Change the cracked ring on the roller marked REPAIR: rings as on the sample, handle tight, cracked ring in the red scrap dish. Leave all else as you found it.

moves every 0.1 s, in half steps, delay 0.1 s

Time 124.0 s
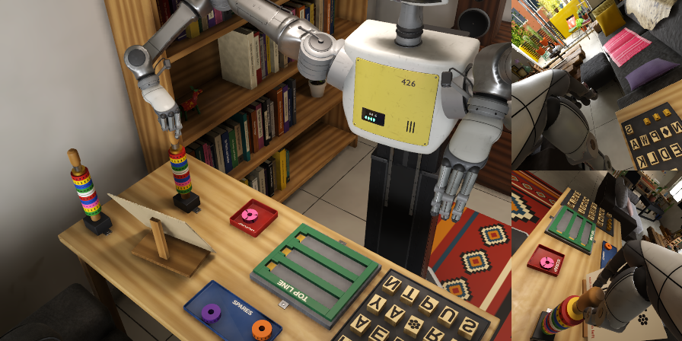C539 R424722573500600499558499419018t515527634i516573636m507548568r488547560e470641641 L579664427500600500556500583104t509510633i525388635m506387635r489387631e672650427

R504500501503388500500m499499507r500498507
R503500503503390500500m499500506r500499505
R502500501503388500500e446512413
R502500501504388501500
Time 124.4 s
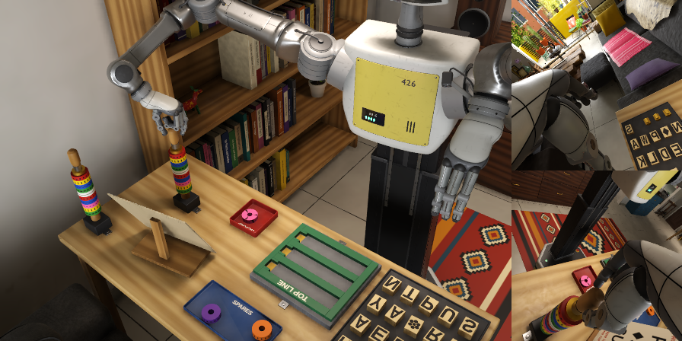C539 R424722573500600499600500499022t514524634i516578636m507546578r489543570e458644627 L579664426500600500556500583104t509510633i525388635m506387635r489387631e672650427

R503498500503388503500m500501501r500500501
R504500501502390501500
R504500501502390501500
R503500500502388501500
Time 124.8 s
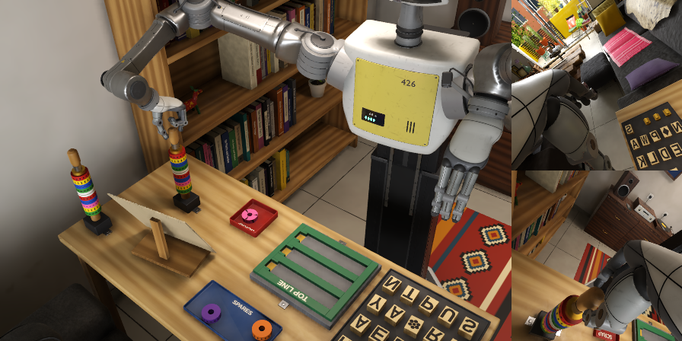C539 R424722573500600499569500573022t514524634i516578636m507547580r489543571e455643620 L579664426501600500556500583104t509510633i525388635m506387635r489387631e672650427

R503500500502388501500
R502500501502388501500
R502500501500388503500
R504500501500390503500
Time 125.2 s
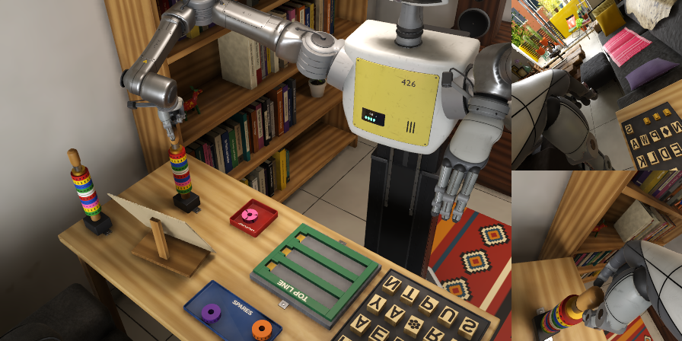C539 R424722573501600500492500600022t514524634i516578636m507547580r489543571e457642623 L579664426501600500556500583104t509510633i525388635m506387635r489387631e672650427

R504500501499390502500
R503500500499388502500e545506562
R504500501499388502500
R504500501499390502500
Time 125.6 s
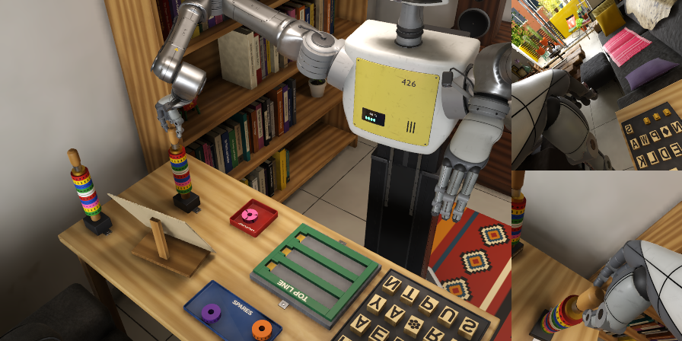C539 R424722573501600500428500569022t514524634i516578636m507547580r489543571e467641638 L579664427500600500556500583104t509510633i525388635m506387635r489387631e672650427

R504498501499398502500
R504498501496414502500e550506543
R503498503496448502500
R502498501
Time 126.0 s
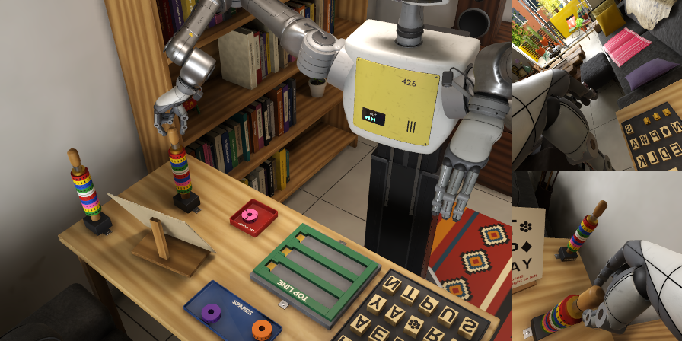C539 R424722572500600501400500492022t514524634i516578636m507547580r489543571e483643653 L579664427500600500556500583104t509510633i525388635m506387635r489387631e672650427

hold
hold
Rt500501500i500498500
R506500502498504499500t501504501i500494500
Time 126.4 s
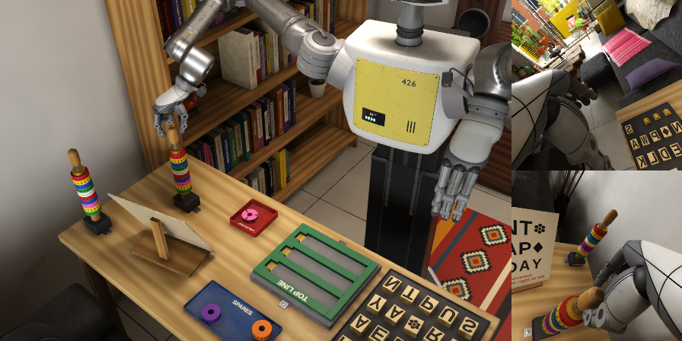C539 R424722572500600500401500484022t514524634i516578636m507547580r489543571e485643655 L579664426500600500556500583104t509510633i525388635m506387635r489387631e672650427

Rt501508501
R504500501500504500500t501504500i500494500
R503500500500506500500t501505500i500494500
R503500500500508500500t500505499i500495499
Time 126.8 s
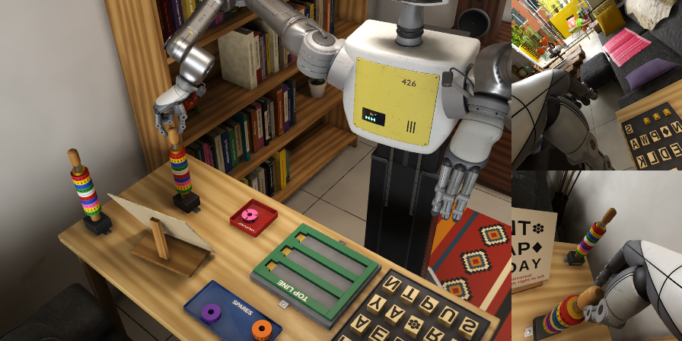C539 R424722573500600499401500486015t515529635i517573636m507547580r489543571e485643655 L579664427500600500556500583104t509510633i525388635m506387635r489387631e672650427

R503500503500520500500t501511497i501489497m500500497r500500497
R503500503500536500500t501518494i502484494
R504500501500566500500t501518495i502483495m500500497r500500497
R504500501500594500500t502519495i503482495m500500497r500500497
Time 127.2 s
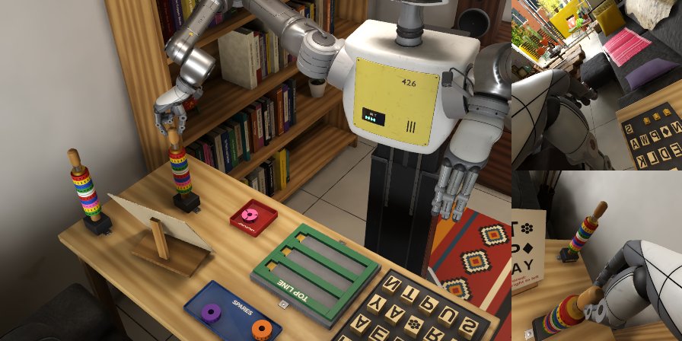C539 R424722573500600499400500497013t515530634i517571636m507547578r489543570e482643652 L579664427500600500556500583104t509510633i525388635m506387635r489387631e672650427

R503500500503608500500t502518495m500500497r500500497
R503500500503610500500t501518495m500500497r500500497
R504500501503610500500t502519495m500500497r500501497
R504500501503610500500t502519495m500500497r500501497
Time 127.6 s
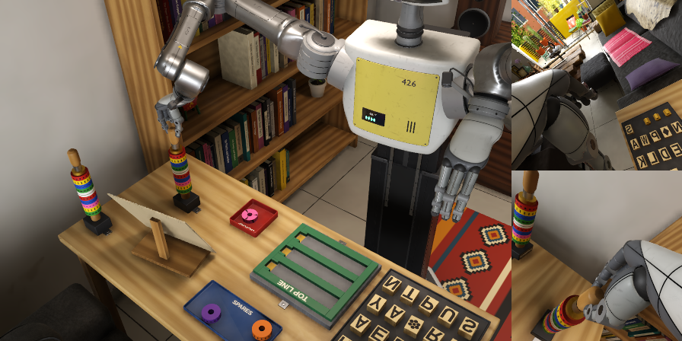C539 R424722573500600499428501569012t515530634i517570636m507547574r489543565e466641636 L579664426500600500556500583104t509510633i525388635m506387635r489387631e672650427

R504500501501610498500t502519495m500500497r500501497
R504500501501610498500t502519495i501484495m500500497e455508422
R504500501500610500500t502519494m500501497r500501498
R503500503500610500500t502519495
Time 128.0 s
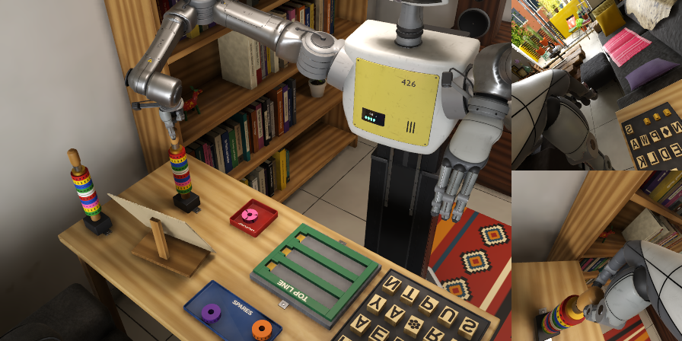C539 R424722573500600500502500600012t515530635i517570636m507547570r489545562e456642622 L579664426500600500556500583104t509510633i525388635m506387635r489387631e672650427

R505500504498610499500t502519494r500502499
R506500502500610500500t502519495
R506500502500608500500t502519495
R506500502498608499500t502519495
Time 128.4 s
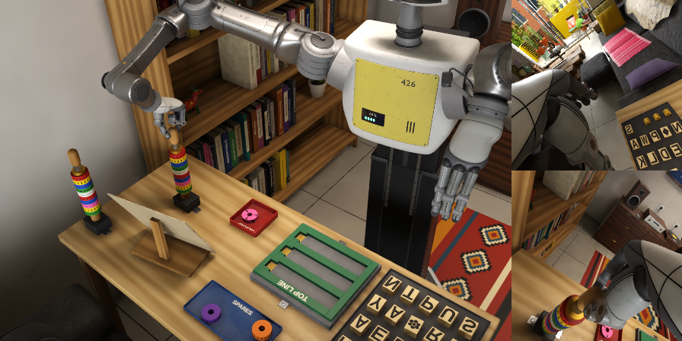C539 R424722573500600501568500574013t515530634i516570636m507548568r489546560e454644620 L579664426500600500556500583104t509510633i525388635m506387635r489387631e672650427

R506500502497610500500t502519495
R506500502499610502500t502519495
R506500502499610502500t502519495
R506500502497610500500t502519495
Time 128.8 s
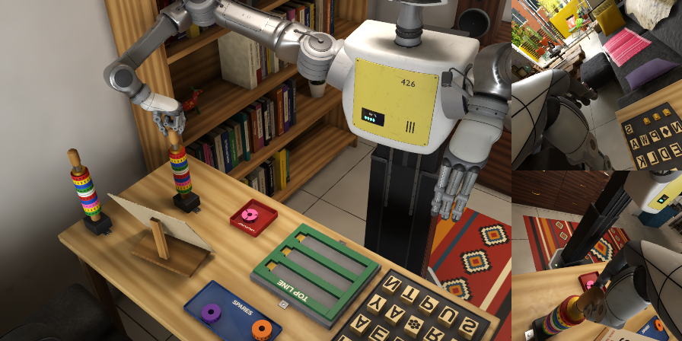C539 R424722573500600502600500491013t515530635i516570636m507548568r489547560e458644627 L579664427500600500556500583104t509510633i525388635m506387635r489387631e673650427

R506500502496610502500t502519495e536494547
R506500502497610503500t502519494
R506500502496610502500t502518494
R504500501497610500500t501518495e551492546
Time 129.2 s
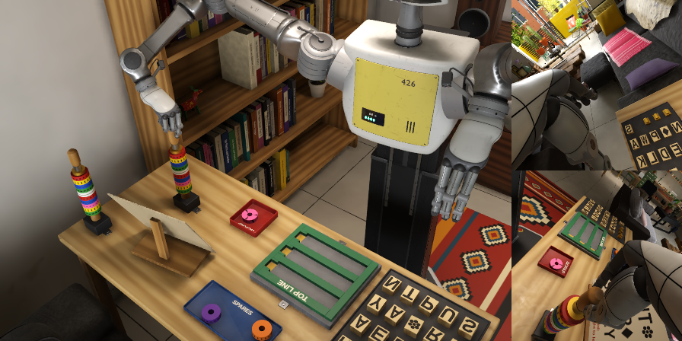C539 R424722572501600501569501428013t515530635i516570635m507548568r489547560e470641641 L579664427500600500556500583104t509510633i525388635m506387635r489387631e673650427

R504500501499610502500t502520494
R506500502497606503500t502519495
R506500502497584503500t502520495
R504498501497558503500t501519495i503483495
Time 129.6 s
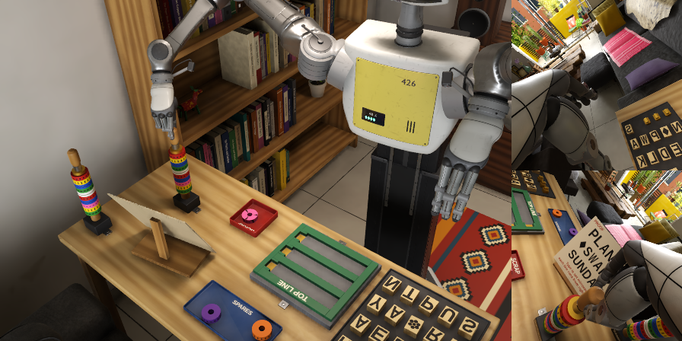C539 R424722572501600501485501401013t515530634i516570636m507548568r489547560e485636652 L579664427500600500556500583104t509510633i525388635m506387635r489387631e672650427

R506500499499530502500t501519495
R506500499499510502500t501519494
Rt501518494
Rt501519494
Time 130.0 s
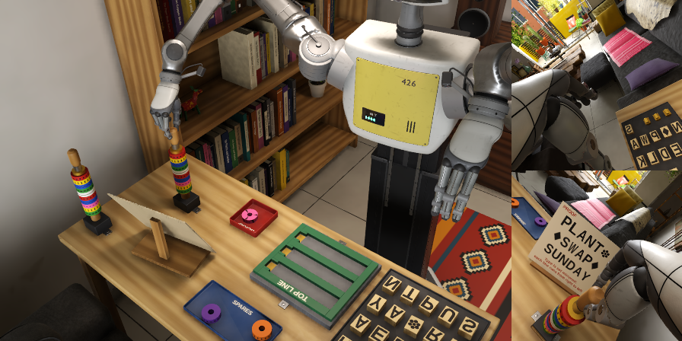C539 R424722573501600500458500409013t515531634i517570636m507548568r489547560e488631652 L579664427500600500556500583104t509510633i525388635m506387635r489387631e672650427

Rt501514496i502487496
R506498499502496501500t500505499i500496499
R506500499502488501500t500499500i500501500
R506500502502454501500e458542492
R506500502499418502500i500501500
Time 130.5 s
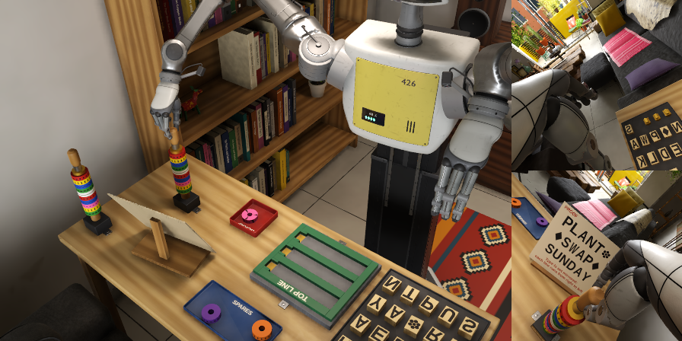C539 R424722572501600500462500408015t515529634i516571636m507548568r489547560e488632652 L579664427500600500556500583104t509510633i525388635m506387635r489387631e672650427

R502500501499398502500t500499500
R502502501500390500500t499497500i500502500
R503500500501388498500t499493500i500506500m500499504r500499503
R503500500500386500500t499495500m500499507r500497506
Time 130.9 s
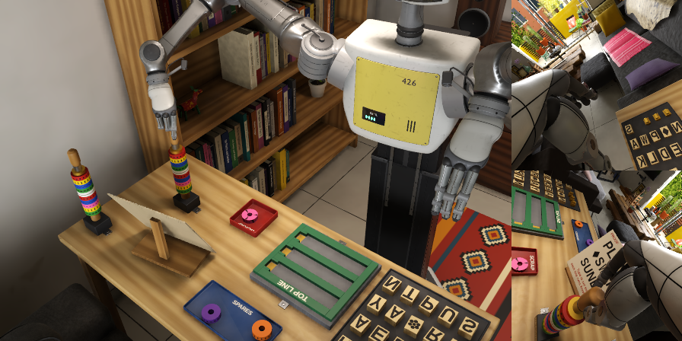C539 R424722573500600500520500402016t515528634i516573636m507548568r489547560e477640648 L579664427500600500556500583104t509510633i525388635m506387635r489387631e672650427

R504500501502388501500t500498500i500503500m500498508r500497507
R506500499503388500500m500500506r500498507
R504500501503388500500m500500505
R504500501503388500500m500500502r500500503
